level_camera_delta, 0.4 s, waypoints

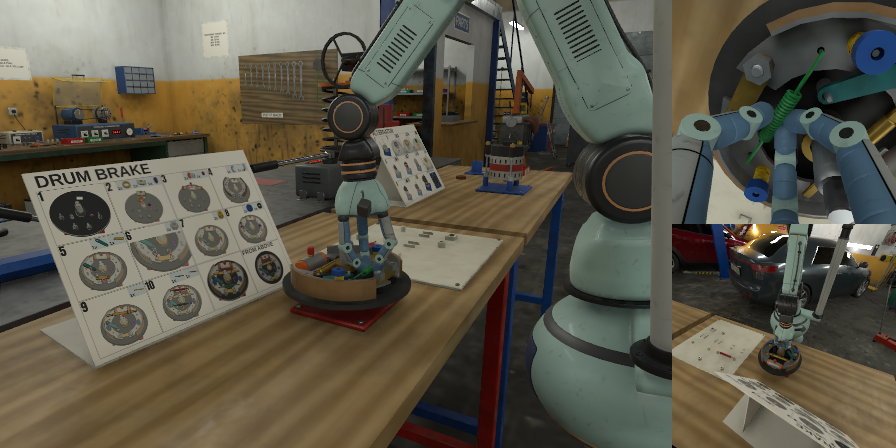R 51 275 782, 9 99 -5, -86 10 50, 6, tips 0 -18 147, 6 5 146, -6 5 146. Base. Camera 355, 0 25 97, 100 1 0

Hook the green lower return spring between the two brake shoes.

R500511500500500500494t500511495i489492493m509493494 B500500500
